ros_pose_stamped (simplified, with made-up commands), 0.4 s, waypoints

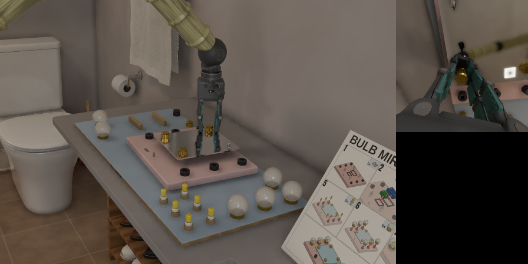R 862 -287 84, 0 0 -100, -80 60 0, 38. Camera -126 -1363 652, 61 70 -38, 76 -65 4
pose: {position: {x: 0.8623, y: -0.2873, z: 0.0844}, orientation: {x: 0.445, y: -0.896, z: 0.002, w: 0.001}}
gripper: {position: 0.0377}

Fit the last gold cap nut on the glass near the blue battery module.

pose: {position: {x: 0.8677, y: -0.2732, z: 0.1136}, orientation: {x: 0.534, y: -0.845, z: 0.002, w: 0.001}}
gripper: {position: 0.0395}
